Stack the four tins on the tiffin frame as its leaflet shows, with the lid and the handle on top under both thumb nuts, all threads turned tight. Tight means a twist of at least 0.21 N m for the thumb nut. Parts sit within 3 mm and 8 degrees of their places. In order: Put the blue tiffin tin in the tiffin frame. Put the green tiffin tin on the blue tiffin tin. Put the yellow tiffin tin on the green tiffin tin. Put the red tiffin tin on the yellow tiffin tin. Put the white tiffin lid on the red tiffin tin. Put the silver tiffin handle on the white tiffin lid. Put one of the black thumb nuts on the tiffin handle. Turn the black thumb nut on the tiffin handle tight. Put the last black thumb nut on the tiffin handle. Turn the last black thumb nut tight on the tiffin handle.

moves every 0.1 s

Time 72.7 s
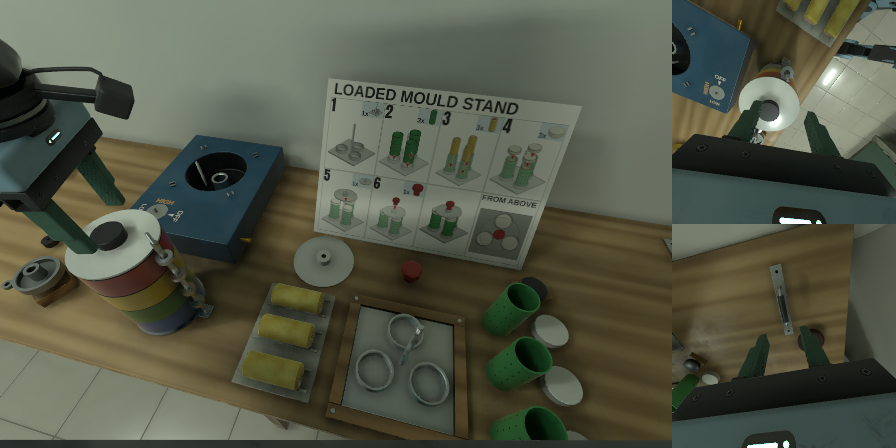C550 R669599328499600499598501479044e636543259 L433570307500600500502500400060e370516262 E500550

R500535502
R499527500
R500518500
R500509500
R499502501500500500500
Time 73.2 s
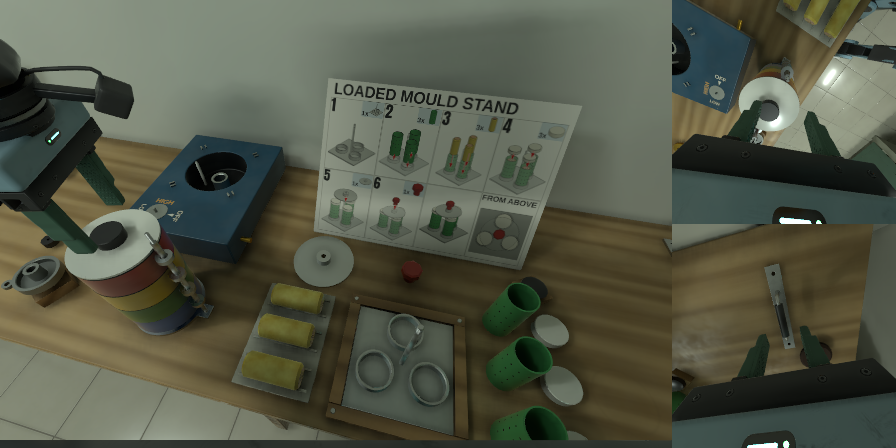C550 R669611329499600500598501479044e636547259 L433570307500600500502500400060e370516262 E500550

hold
R500500500
hold
R500504501
R500509502500501500500
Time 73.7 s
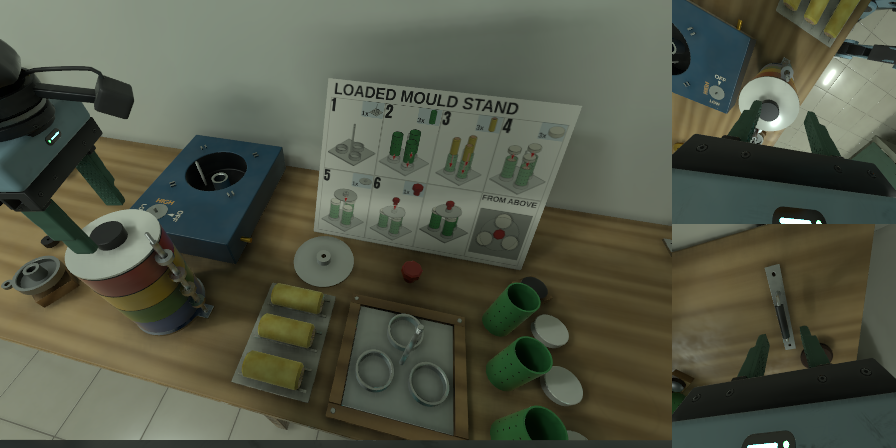C550 R669612329499600500598501478044e636548260 L433570307500600500502500400060e370516262 E500550

R500516502500501499500
R500521503500501499500
R500523502
R500522501
R500516501
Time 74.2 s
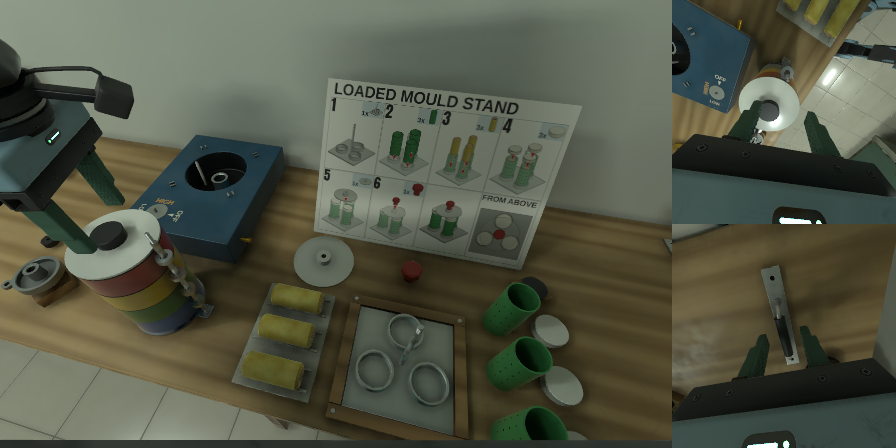C550 R669624330500600500597500477044e634552263 L433570307500600500502500400060e370516262 E500550

R500509501
R500504500
hold
hold
hold
R500500500500501500460
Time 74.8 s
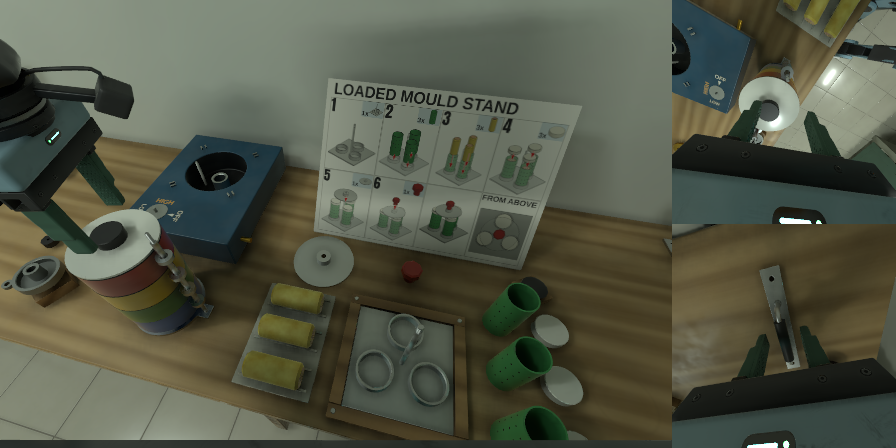C550 R669625330500600500597500477044e633553264 L433570307500600500502500400060e370516262 E500550

R500500500500501500460
R500500500500500500461
hold
hold
hold
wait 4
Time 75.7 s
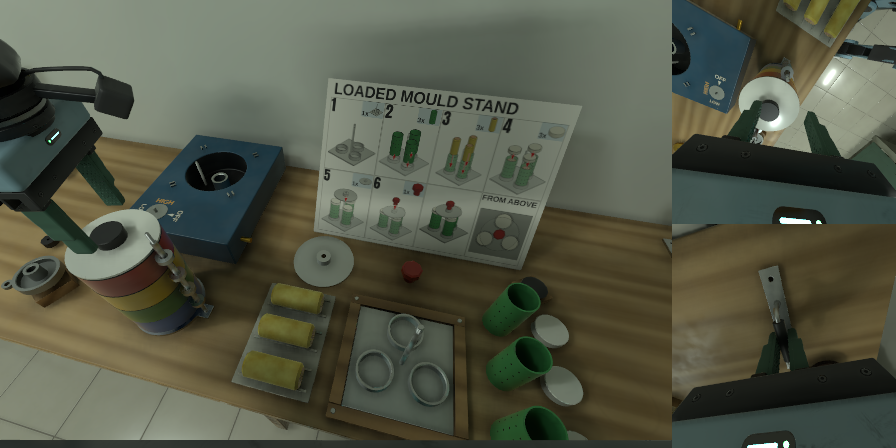C550 R669625330500600500597500477013e633553264 L433570307500600500502500400060e370516262 E500550

R500494500 L492500500
R500485500 L483500500
R500471500 L470500499
R500459500 L460500499
R500450500 L455500499
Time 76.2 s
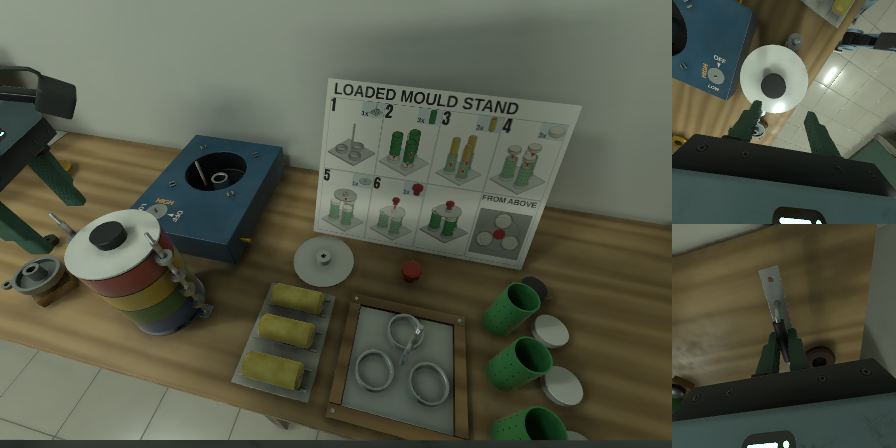C550 R669611330500600500597500477013e635549261 L418570307500600500503500400060e364520255 E500550

R499445500 L456500499
R499444500 L467500499499500500500e489515483
R497445500 L479501500
R487450499500497500500 L490501500
R475456498500493500500 L497500500
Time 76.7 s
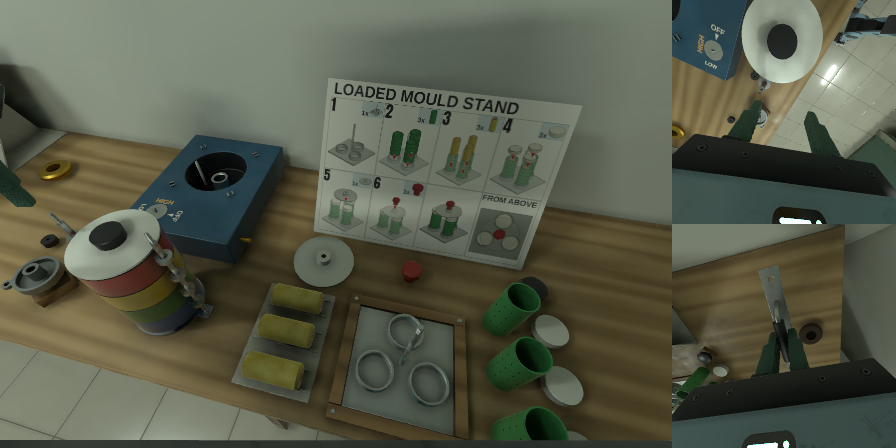C550 R665582329500600500598500480013e636539259 L405570307500600500503500400060e359526246 E500550

R461464495500489500500e507488484 Le500500500
R449471494499486501500e506491484
R442474492499484501500e505495487
R439474493500484501500e503496492
R438475493500484501500e500495497
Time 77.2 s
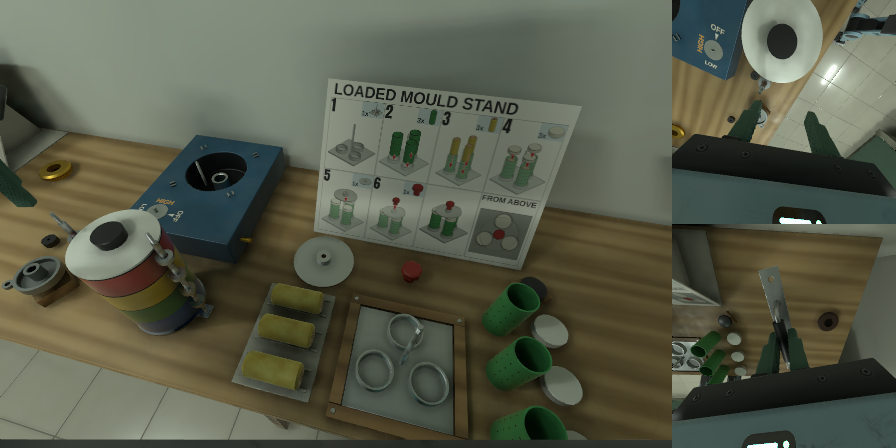C550 R636567326501600500600499507013e639535251 L405570307500600500503500400060e359526247 E500550

R438475493499483501500e497492504
R438476492499483501500e495491508
R438477493500483501500e493489512
R437484492499483501500e491491516
R435490493499482501500e489491519
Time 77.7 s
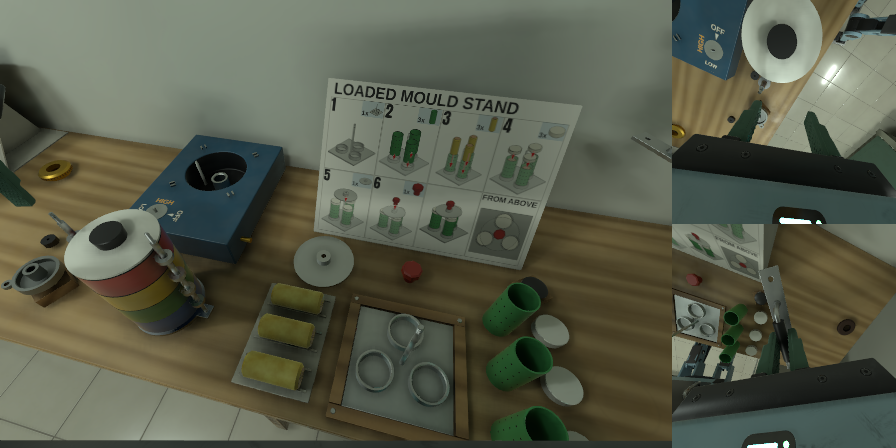C550 R603555321501600500593499538013e636529256 L405570307500600500503500400060e359526247 E500550

R434497492499482501500e488490519
R434502492500482501500
R433505492500482501500
R433506492499482501500
R433506492499482501500
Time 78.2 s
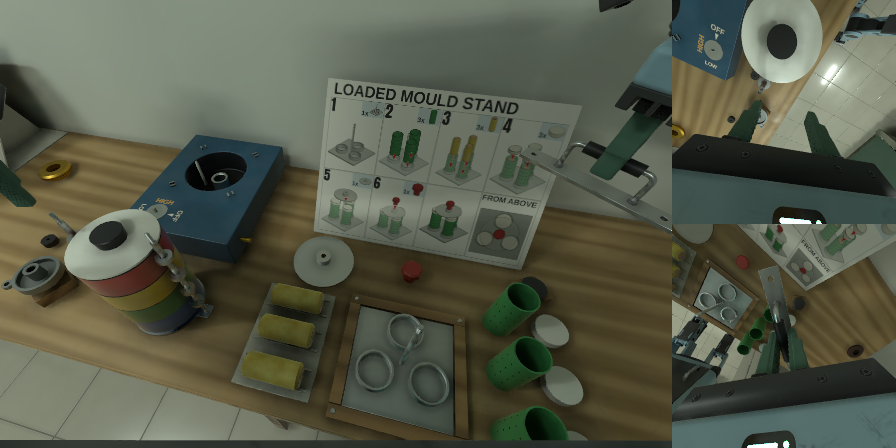C550 R568556316501600500575499566013e627525269 L405570307500600500503500400060e359526247 E500550

R432506492499482501500e470490532
R433505491500482501500e465489532
R433505491500482501500e460492533
R433506491499482501500e456493532
R433505492499482501500e451493530
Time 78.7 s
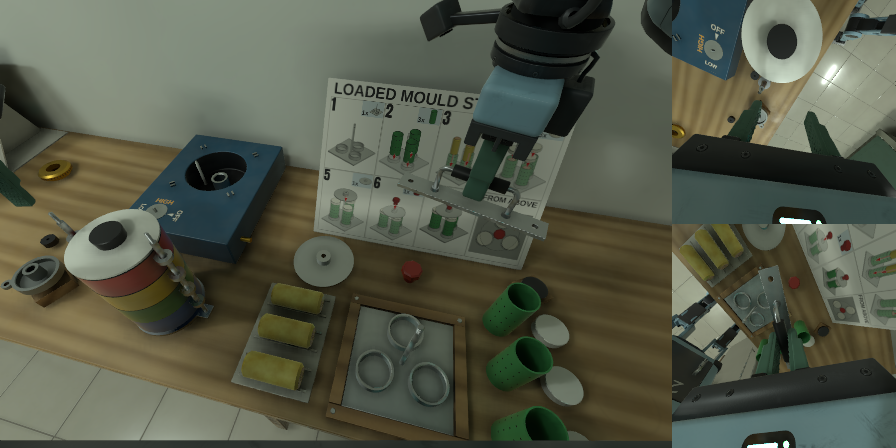C550 R532559311501600500549500587013e607520286 L405569307500600500503500400060e359526247 E500550

R434505492500482501500e448495527
R434505491500482501500e445497524
R434505491500482501500e442498520
R435506492500482501500e440498515
R437506492500483500500
